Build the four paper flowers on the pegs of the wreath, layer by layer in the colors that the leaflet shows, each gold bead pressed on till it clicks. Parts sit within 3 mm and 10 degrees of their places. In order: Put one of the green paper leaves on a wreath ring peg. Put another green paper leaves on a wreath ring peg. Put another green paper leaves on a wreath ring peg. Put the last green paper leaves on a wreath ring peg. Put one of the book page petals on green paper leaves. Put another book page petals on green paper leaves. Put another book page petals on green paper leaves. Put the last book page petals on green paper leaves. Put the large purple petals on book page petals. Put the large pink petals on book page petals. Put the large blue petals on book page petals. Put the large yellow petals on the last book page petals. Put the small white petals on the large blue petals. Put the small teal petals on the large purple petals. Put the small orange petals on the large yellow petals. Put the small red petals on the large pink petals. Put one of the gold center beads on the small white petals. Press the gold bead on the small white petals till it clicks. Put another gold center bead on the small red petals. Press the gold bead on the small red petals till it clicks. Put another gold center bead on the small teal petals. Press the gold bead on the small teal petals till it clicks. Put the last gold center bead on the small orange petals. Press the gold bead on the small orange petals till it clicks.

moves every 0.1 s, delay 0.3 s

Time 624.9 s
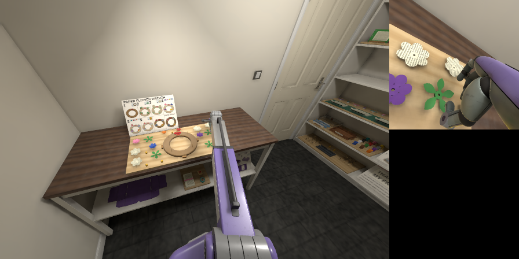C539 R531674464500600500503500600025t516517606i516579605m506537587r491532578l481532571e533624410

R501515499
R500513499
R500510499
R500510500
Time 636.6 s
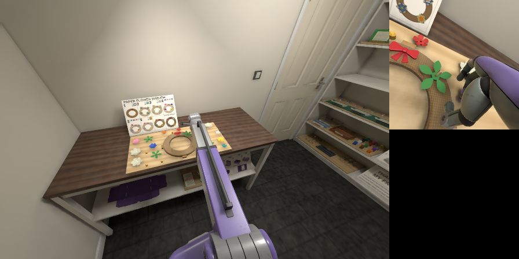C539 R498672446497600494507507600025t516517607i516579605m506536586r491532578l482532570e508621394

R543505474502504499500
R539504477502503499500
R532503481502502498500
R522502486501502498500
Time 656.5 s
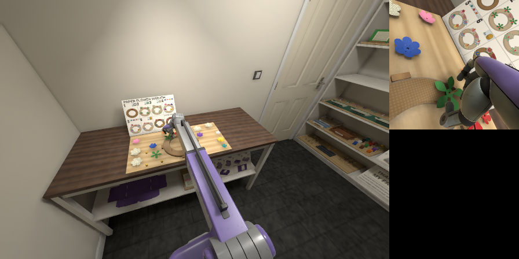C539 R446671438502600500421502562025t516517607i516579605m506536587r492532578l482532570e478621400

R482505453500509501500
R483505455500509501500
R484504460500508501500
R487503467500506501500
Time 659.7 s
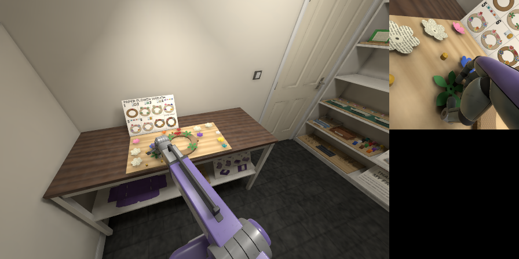C539 R431682404500600500438500579013t517526604i517570605m506536587r492532578l482532570e465631363

Rt500503500i500495499
Rt500503500i500495499
Rt500503500i500495499
Rt500503500i501495499
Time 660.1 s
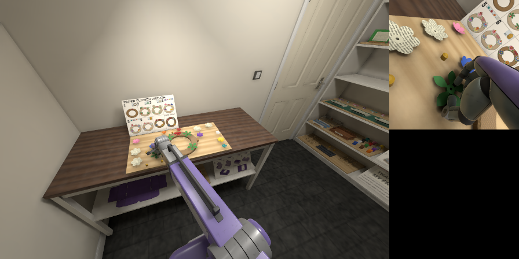C539 R431682404500600500438500579007t517528604i518564605m506536587r492532578l482532570e465631363

Rt500503500i501495499
Rt500504500i501495499
Rt500505500i500501500
R502496500t500505499
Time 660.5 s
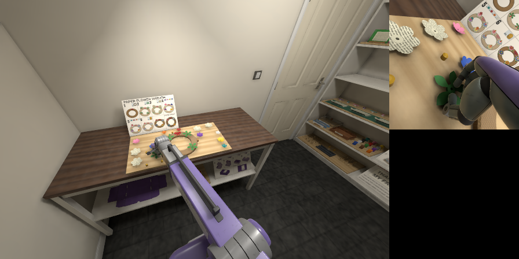C539 R431682404500600500438500579001t517532604i519559604m506536587r492532578l482532570e465631363

R503491501t501506499i500501499
R506482502
R511473502500501500500t501505499
R520466502499502499500
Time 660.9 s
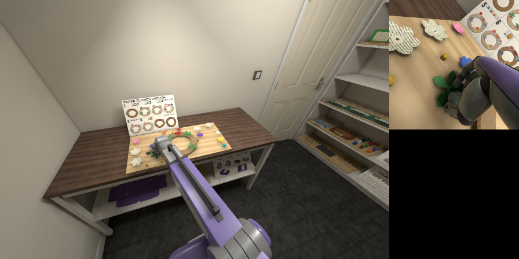C539 R431681404500600500438500579000t517535605i519560605m506537587r492532578l482532570e465630364

R531464503497504498500i499500500
R538464505496505498500t500501498i500499500
R541463506496505497500t500501497i500497499m500499497r500499497l501500498
R539466505497504497500m501498496r500499496l501499497
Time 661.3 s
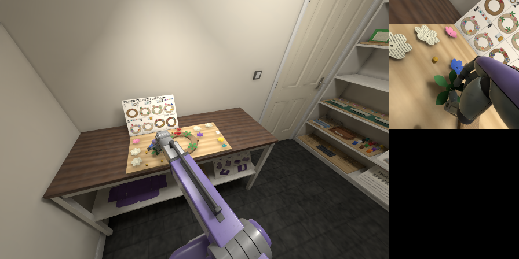C539 R437670405501600499440501580000t518537606i519561604m506537587r492532578l482532570e471619364

R534471504497504498500t500502498m501498496r500499496l501499496
R528477504498504498500t500503498m500498496r500499496l501499496
R520483503498503498500m500499496r500499496
R512490501
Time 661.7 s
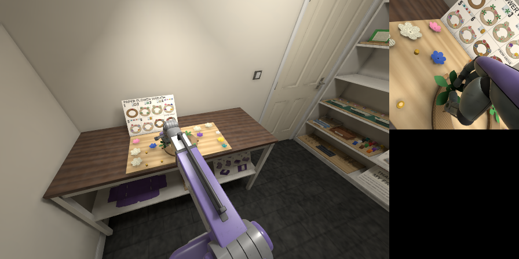C539 R452656407504600494445507583000t517535605i519560604m506535584r492531576l482532568e481607366

hold
Rm500499498r500500497
hold
R501499500
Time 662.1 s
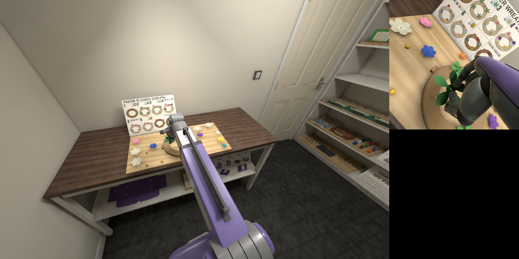C539 R459650407505600492448510585000t517535605i519560604m507534580r492530572l483531564e484603367

R501500500
R501504500499500501500
R501511500499500502500
R501521500499500502500
R501529500499500502500
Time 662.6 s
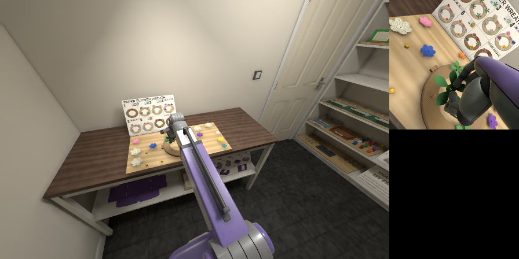C539 R459651408505599491448510585000t517535605i519560604m507533578r492530571l482531564e484603368

R501533500499500503500
R501533499499500503500
R501523499
R501512499
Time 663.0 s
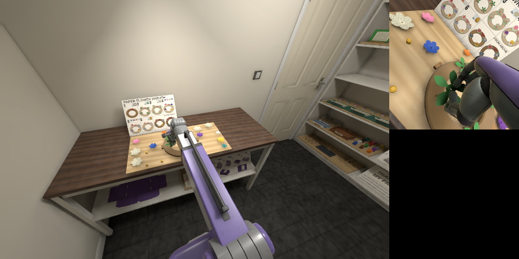C539 R459662408502599489448510585000t517535605i519560604m507533578r492530571l482531564e486613368

R501505499
R501504500
R501503500
R501503500
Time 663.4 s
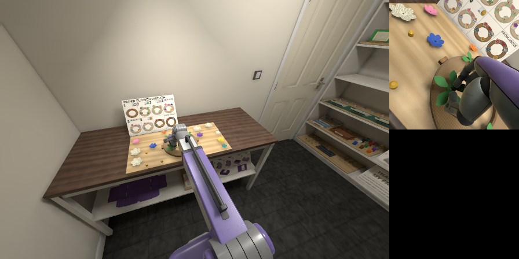C539 R459669407500599489448510585000t517535605i519560604m507533578r492530571l482531564e487618368

hold
hold
hold
R501508499t500502499i500500499m500501501r500500499
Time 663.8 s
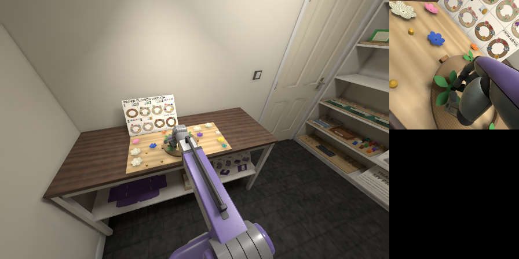C539 R459671408500599489448510585000t517535605i519560604m507533578r492530571l482531564e487620368

R501517499t499494502i499507501m500501503r499500502l500501502
R500518499t498486502i498516501m500502507r499500505l500501506
R500512500t498483502i497518502m499502507r499500505
R501505500t499487500i498512500r500501503
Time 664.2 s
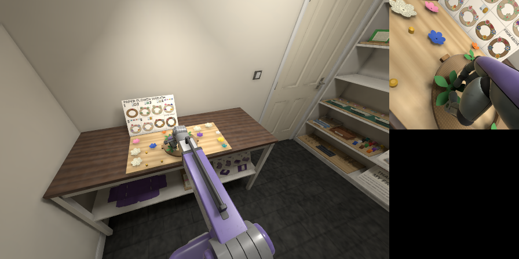C539 R459674408500599489448510585000t517535605i519561604m507534579r492530571l482531564e487622368

R502501501r500501502l500501502
R503499501m500501501l500501502
hold
R502499500
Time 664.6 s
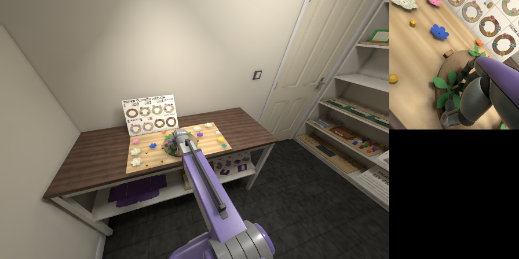C539 R460678408500599489448510585024t516518606i516579605m506536586r491531577l482532569e487625368

hold
hold
hold
R501490500
R501479500
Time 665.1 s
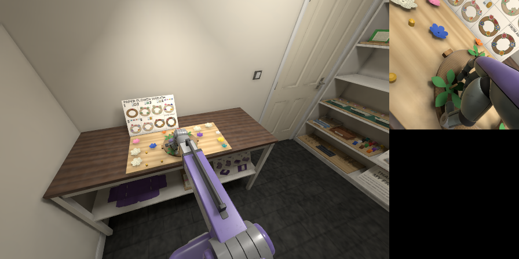C539 R460677408500599489448510585025t516517606i516579605m506536587r491531578l482532570e487625369

R501467499
R501461499
R501464499
R501473500
